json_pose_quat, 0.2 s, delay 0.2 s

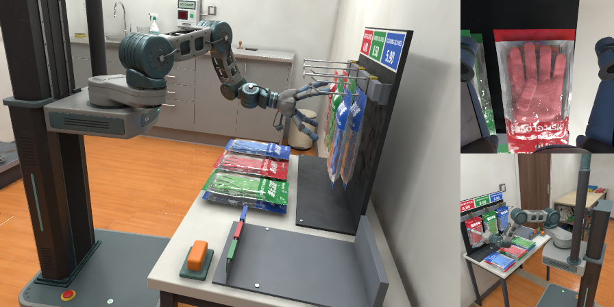R 744 170 213, 99 -11 -7, 13 69 71, 160, tips 0 -113 145, 112 0 146, 0 112 146, -111 0 146. Base. Camera 525 -979 489, -8 92 -38, 99 11 7
{"arm": {"position": [0.744, 0.170, 0.213], "rotation": [0.642, 0.320, 0.658, 0.228], "gripper": 0.160, "thumb": [0.000, -0.113, 0.145], "index": [0.112, 0.000, 0.146], "middle": [0.000, 0.112, 0.146], "ring": [-0.111, 0.000, 0.146]}, "base": [0.000, 0.000, 0.000]}

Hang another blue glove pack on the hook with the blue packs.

{"arm": {"position": [0.704, 0.173, 0.209], "rotation": [0.595, 0.338, 0.697, 0.212], "thumb": [0.000, -0.111, 0.146], "index": [0.112, 0.000, 0.145], "middle": [0.000, 0.112, 0.145], "ring": [-0.111, 0.000, 0.145]}}
